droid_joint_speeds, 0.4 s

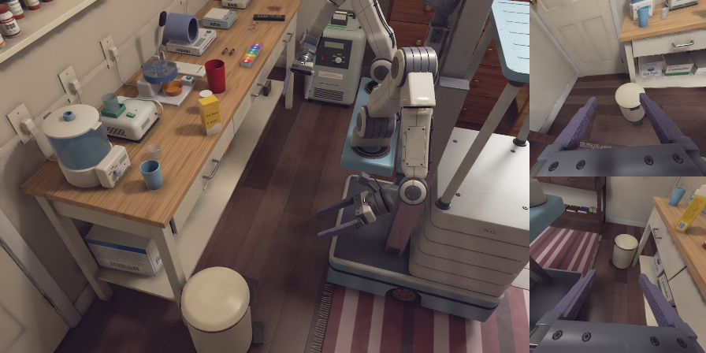R joints 12 24 130 64 64 24, 601 -67 786, 1 84 -55, 100 1 5, 80. L joints 108 25 121 69 65 30, 366 574 833, 81 25 -53, 19 -97 -15, 80. Torso joints 485. Camera 310 1241 1668, 22 -67 -71, -96 -30 -1

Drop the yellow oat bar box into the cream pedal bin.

[0.01, 0.00, 0.00, -0.01, 0.00, 0.00, 0.00, 0.00, 0.00, 0.00, 0.00, 0.00, 0.01, 0.00, -0.089]
